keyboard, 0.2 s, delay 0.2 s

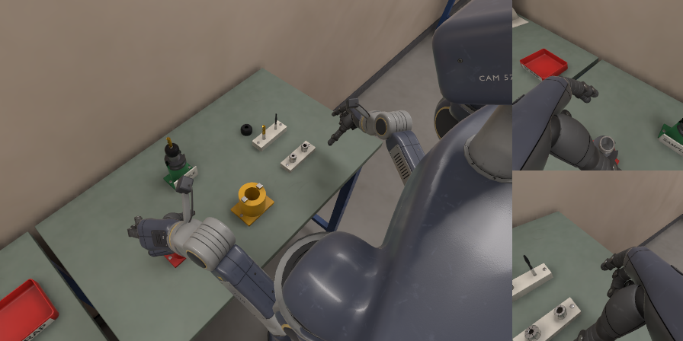R 224 812 726, -55 83 12, 22 0 98, 72, tips 15 -12 123, 15 105 124, 6 44 75, -10 40 66, -22 39 60. L -213 707 365, -7 76 65, 98 -5 17, 96, tips 15 12 123, 23 -106 124, 6 -106 125, -10 -40 66, -22 -39 60. Base. Camera 962, -1 82 57, 100 1 0

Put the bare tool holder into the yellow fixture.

R> x1 L> d2 f10 s16 k3 q1 j1
